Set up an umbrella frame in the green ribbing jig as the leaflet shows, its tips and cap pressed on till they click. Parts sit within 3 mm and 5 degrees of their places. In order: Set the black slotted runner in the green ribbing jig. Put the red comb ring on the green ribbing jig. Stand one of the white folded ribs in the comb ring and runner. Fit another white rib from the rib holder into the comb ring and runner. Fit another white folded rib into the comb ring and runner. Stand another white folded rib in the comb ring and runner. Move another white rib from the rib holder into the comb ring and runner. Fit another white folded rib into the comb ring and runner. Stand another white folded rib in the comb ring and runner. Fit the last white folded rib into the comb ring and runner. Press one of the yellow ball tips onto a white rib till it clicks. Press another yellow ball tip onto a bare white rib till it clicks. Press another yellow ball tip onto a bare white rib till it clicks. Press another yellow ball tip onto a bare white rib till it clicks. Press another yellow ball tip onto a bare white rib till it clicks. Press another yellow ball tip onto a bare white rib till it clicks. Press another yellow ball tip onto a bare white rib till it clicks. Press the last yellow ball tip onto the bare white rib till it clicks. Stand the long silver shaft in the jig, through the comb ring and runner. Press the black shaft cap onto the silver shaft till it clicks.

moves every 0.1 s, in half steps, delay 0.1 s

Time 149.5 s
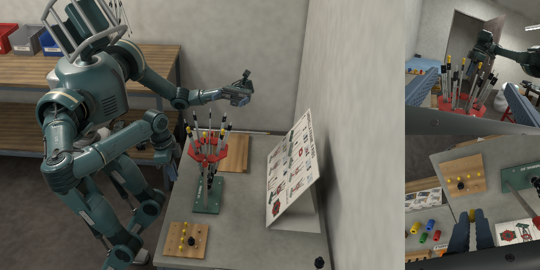C535 R472718504521598497513500599010e404675457 L516701589458478412410500543100e469736653

R514388562500500493500e548440530
R513400581499500492500e557444537
R511416597499500492500e566444548
R507442614499500492500e569446558
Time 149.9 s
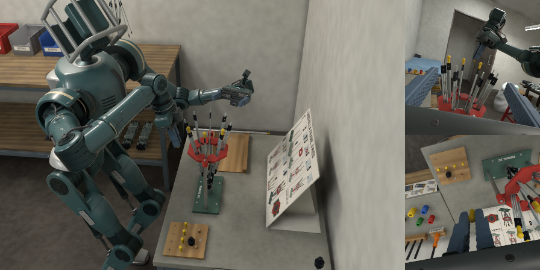C535 R475696519527596497513500599010e414663463 L516701589458478412410500543100e469736653

R504464624500500493500e571448569
R501482632500500493500
R502494627500500493500
R504514597
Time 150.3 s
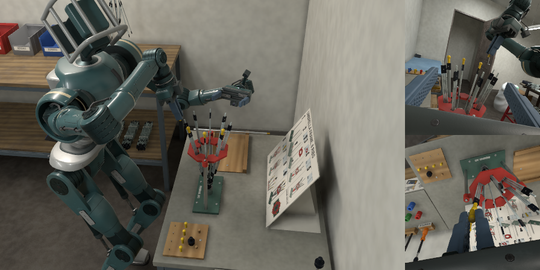C535 R476688545532595496513500599010e429652477 L516701589458478412410500543100e469736653

R508532557501500496500
R508536523
R505530506
R504516498
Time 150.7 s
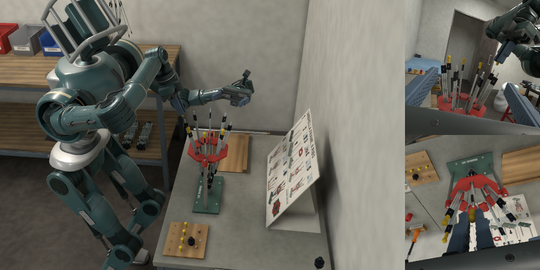C535 R477694556534594496513500599010e438651488 L516701589458478412410500543100e469736653

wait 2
R500500500
hold
R503504502
R505508504
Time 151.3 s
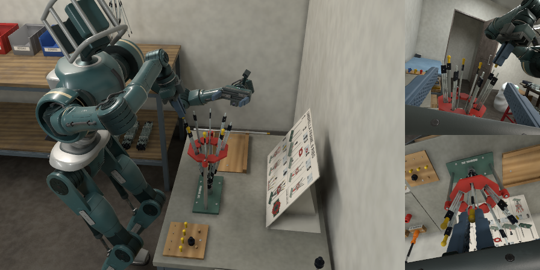C535 R477695556534594496513500599010e438652487 L516701589458478412410500543100e469736653

R506512502
R504514501
R504512498501498498500
R504510498
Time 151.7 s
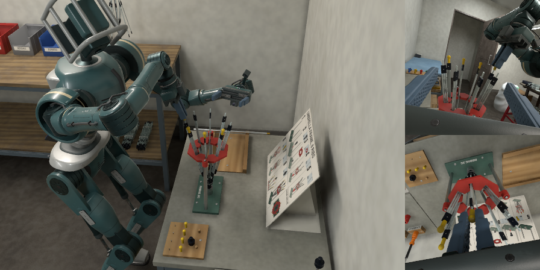C535 R479698557534594496513499599010e439653488 L516701589458478412410500543100e469736653

R502506497500500500500
hold
hold
R503514500
R506524499
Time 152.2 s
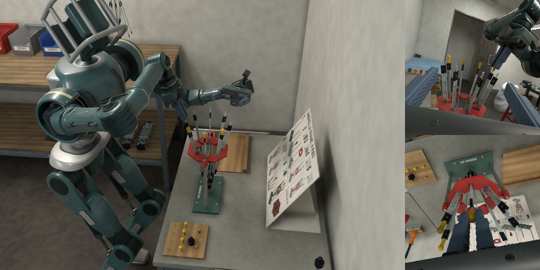C535 R479698556535594496513499599010e439654487 L516701589458478412410500543100e469736653

R507528500
R507530500
R507526497
R505524496
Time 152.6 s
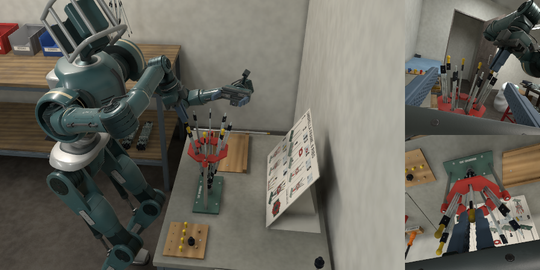C535 R480701556535593497513499599010e439655487 L516701589458478412410500543100e469736653

hold
hold
R501514498
R498504499
R498502499
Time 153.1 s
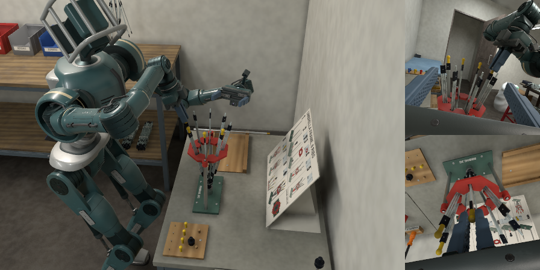C535 R480701556536593497513499599010e439655487 L516701589458478412410500543100e469736653

R501502498500500503510
R500502500500500500509
R500502500500500500500
R500500500
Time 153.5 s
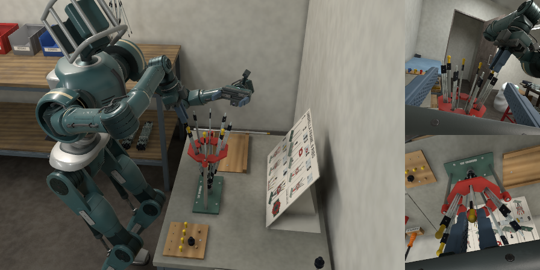C535 R479701556534594496513499599019e439655487 L516701589458478412410500543100e469736653

R500492497500500500505
R492462480
R484432457e459472468
R484444419e441488442
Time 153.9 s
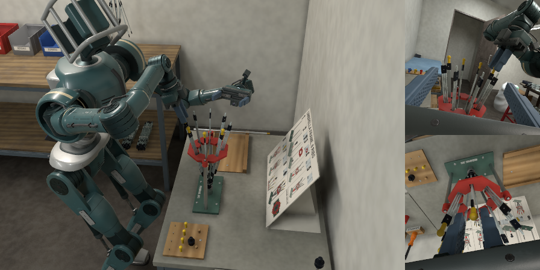C535 R479698555534594496512499599024e438654486 L516701589458478412410500543100e469736653

R493478391500500503500e431516425
R499504376
R500518377
R500546391499500502500
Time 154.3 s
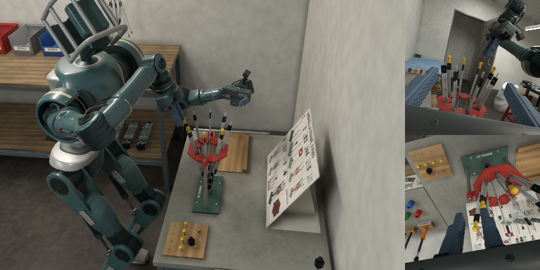C535 R477691537534594497512499599024e424656472 L516701589458478412410500543100e469736653

R501578410
R503604438
R503616462499500502500e472550477
R502624480e485546487
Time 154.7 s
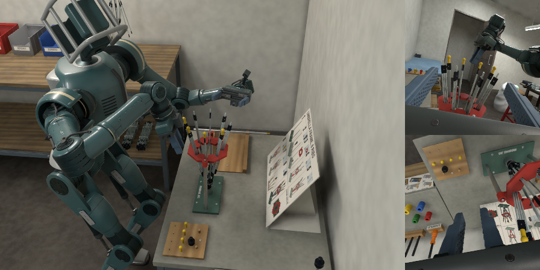C535 R477706515533594497512499599024e412668461 L516701589458478412410500543100e469736653

R504626488
R503624492
R503624492502500501500
R503624492
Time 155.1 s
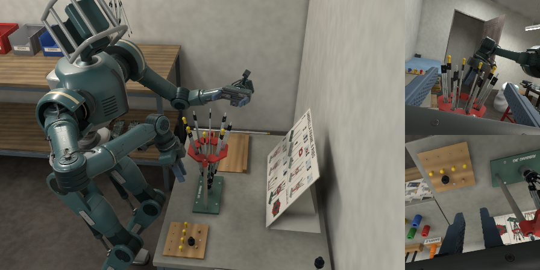C535 R478732511532595496512500599024e410678459 L516701589458478412410500543100e469736653

R504626491
R505626494e513548509
R505622494499500502500e518546513
R504604495e515538511
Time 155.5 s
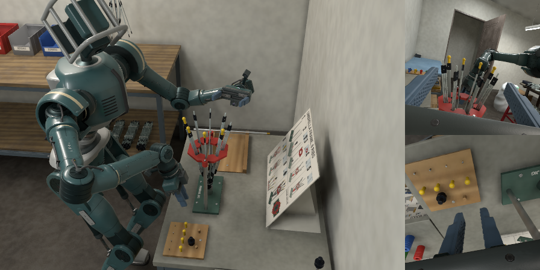C535 R479759509531595496513500599024e411689460 L516701589458478412410500543100e469736653

R502576494
R501540496
R500514500
hold
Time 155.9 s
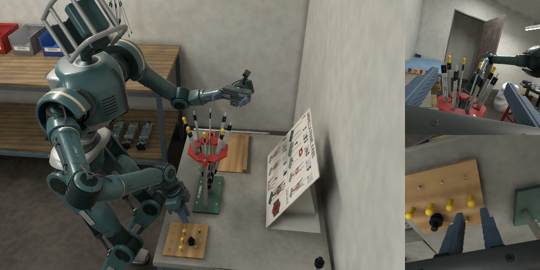C535 R479775508530595496513500599024e414695462 L516701589458478412410500543100e469736653

hold
R500512500
R498526499
R497534500
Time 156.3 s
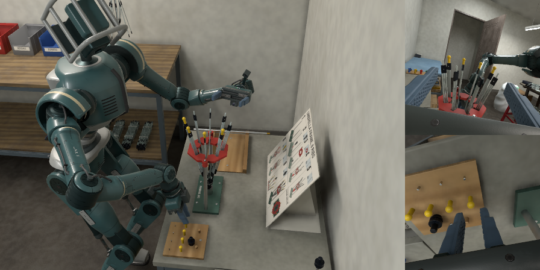C535 R479776508531595496513500599024e414696462 L516701589458478412410500543100e469736653

R498530503
R499520502
hold
hold
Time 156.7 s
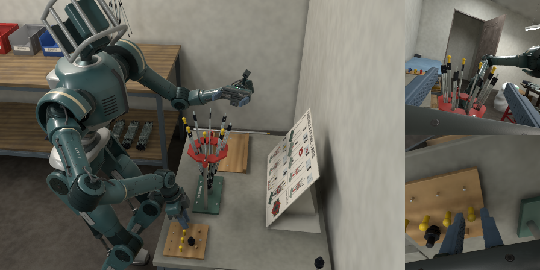C535 R479782509530595496513501599024e415699463 L516701589458478412410500543100e469736653

R500498500500500500476
hold
hold
R500500500
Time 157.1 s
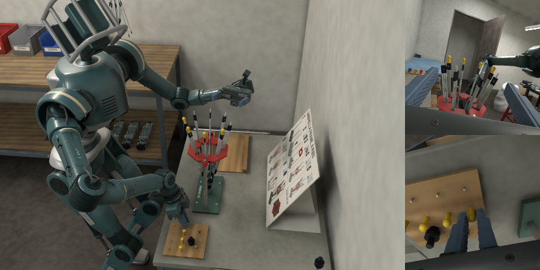C535 R479782509530595496513501599014e414699463 L516701589458478412410500543100e469736653

hold
hold
R500480500
R500456500
R504424501500500503500
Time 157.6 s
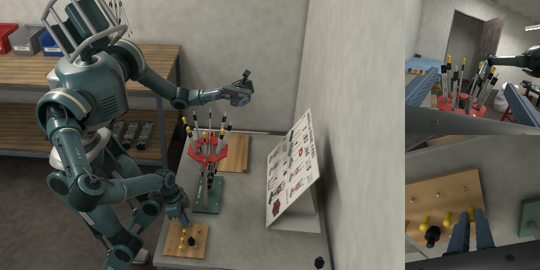C535 R479781509531595496513501599010e414698463 L516701589458478412410500543100e469736653

R510400503501500506500
R515386503501500506500
R515382503500500507500
R516380505501500508500
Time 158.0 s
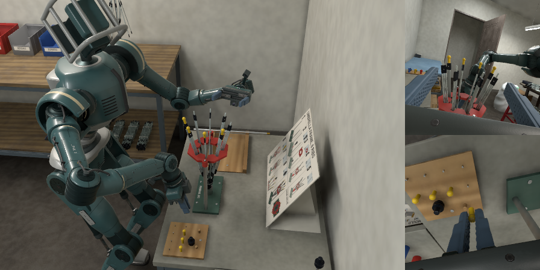C535 R481762509528596496513500599010e414690461 L516701589458478412410500543100e469736653

R517380507501500508500
R516380505500500507500e519442511
R516380505500500507500
R516380505501500508500
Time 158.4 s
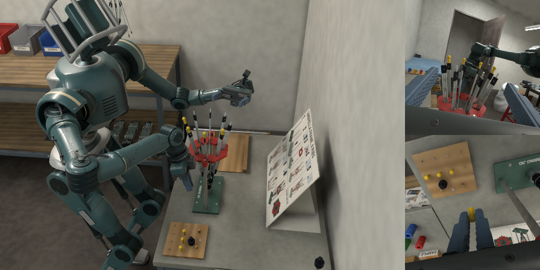C535 R483740510524597497512500599010e416679462 L516701589458478412410500543100e469736653

R517380507501502508500
R522382514500502507500
R529386521500500507500
R543398536501500508500
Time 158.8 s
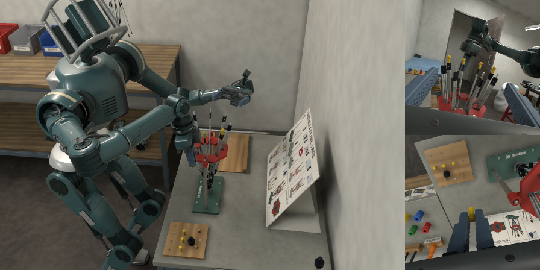C535 R487711512518598498513500599010e421668466 L516701589458478412410500543100e469736653

R556414553501500508500
R568436569500500507500e575456584
R573458580499500504500e575466594
R578476586500500503500e573478604
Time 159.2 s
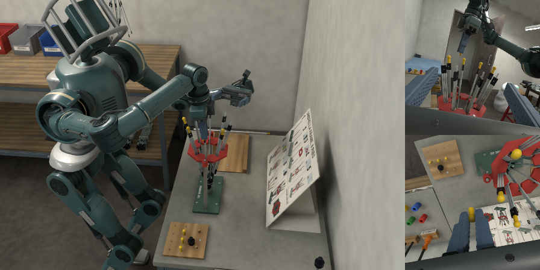C535 R496694521512599499512499599010e435658480 L516701589458478412410500543100e469736653

R580490587500500503500e566488614
R577498585500500503500
R571498579500502503500
R553512560
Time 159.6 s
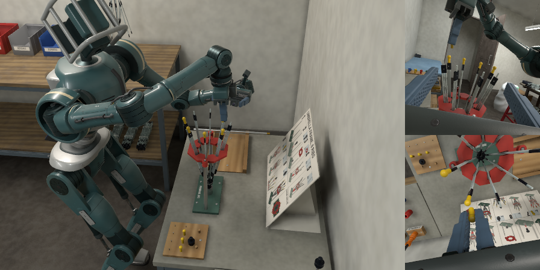C535 R513689539508600500512499599010e449655504 L516701589458478412410500543100e469736653

R530530541500500500500
R512538521
R501532506
R497520500
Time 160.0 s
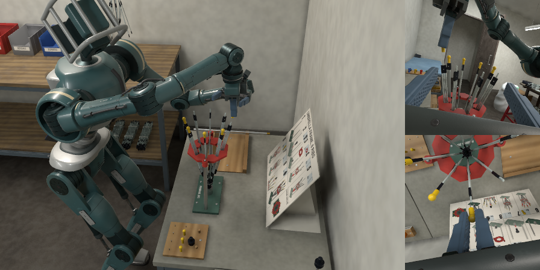C535 R521692551506600500512499599010e454657518 L516701589458478412410500543100e469736653

hold
R500502500
hold
hold
R498502499503500500500
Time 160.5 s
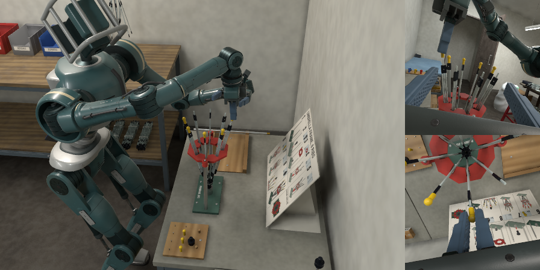C535 R521696551506600500513499599010e454658516 L516701589458478412410500543100e469736653

R498504499506502499500
R497508498
R496512499
R496514502
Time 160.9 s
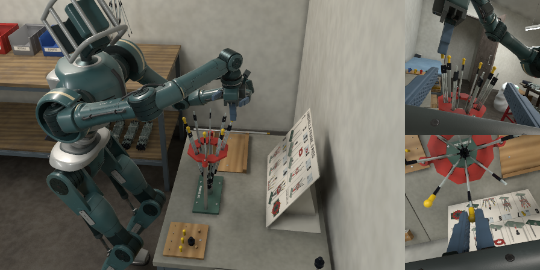C535 R521697551507600502513497599010e454659514 L516701589458478412410500543100e469736653

R497512500
R498508499
R498506499
hold
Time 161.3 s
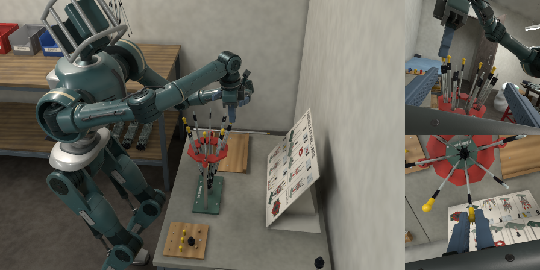C535 R520698551507600502513497599010e454660513 L516701589458478412410500543100e469736653

hold
R497516500
R496526499
R496532499
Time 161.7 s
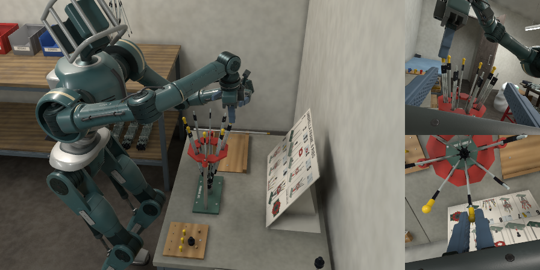C535 R520699551507600502513497599010e453660512 L516701589458478412410500543100e469736653

R494534501
R494534501500498503500
hold
hold
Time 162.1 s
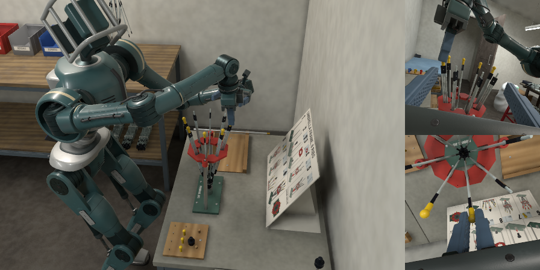C535 R520701551509600503513496599010e453661510 L516701589458478412410500543100e469736653

hold
R499512502499500504500 L503500500
R499504502
R502502501
R500502500499500502510
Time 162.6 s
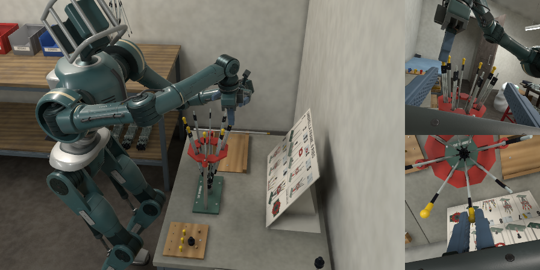C535 R520701551508600503513496599010e453661511 L516701589458478412410500543100e469736653

R500502500500500500509
hold
R500498500
R500492497500500500505
